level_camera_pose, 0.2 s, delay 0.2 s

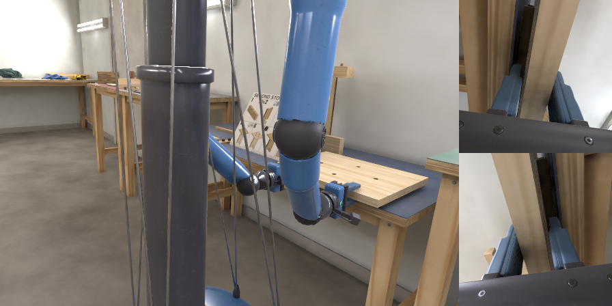R 398 360 945, 78 -3 62, 2 100 2, 34. L 248 359 1131, 78 -2 63, -1 -100 -1, 34. Base. Camera 1089, 1 26 97, 100 -4 0
R599590486578497562502600502034 L562590533578498563499400499034 B500500500

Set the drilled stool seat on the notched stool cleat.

R605590491578498562502600502034 L568590537578498563499400499034
